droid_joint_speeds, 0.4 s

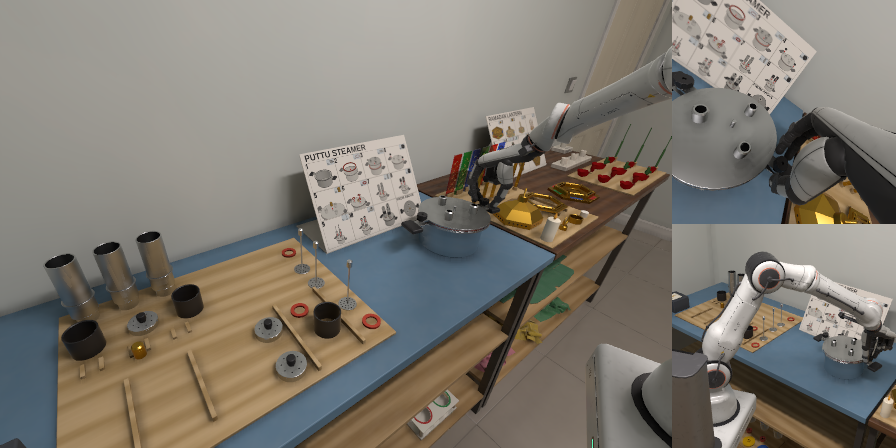R joints 58 23 97 27 38 -70, 483 -502 132, -1 -1 -100, 91 -41 0, 37, tips 21 38 177, 33 95 178, 9 96 178, -14 57 94, -30 55 84. Torso joints 527. Base. Camera 383 532 571, 46 -73 -50, -84 -54 2

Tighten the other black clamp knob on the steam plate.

[0.11, 0.25, -0.38, -0.05, 0.77, -1.06, 0.79, 0.001, 0.013, 0.000, 0.001, -0.010, 0.000, 0.000, -0.013, 0.001, 0.000, 0.000, 0.000, 0.000, 0.000, 0.000, 0.000, 0.000, 0.000, 0.000]
